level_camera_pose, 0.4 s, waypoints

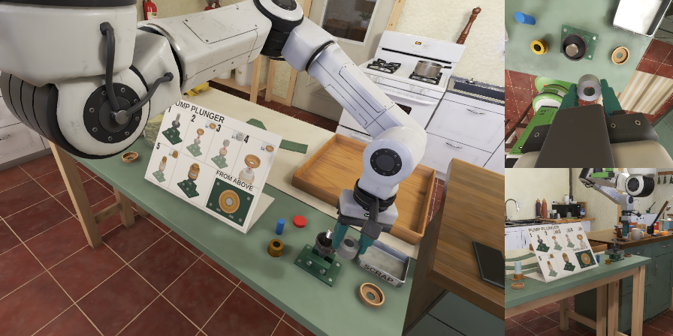R 251 429 361, 0 100 0, 98 0 -19, 43. Base. Camera 609, 6 58 81, 99 -11 0
R563607340500600500598500481043 B500500500

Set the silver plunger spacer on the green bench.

R564625330500600500598500481034
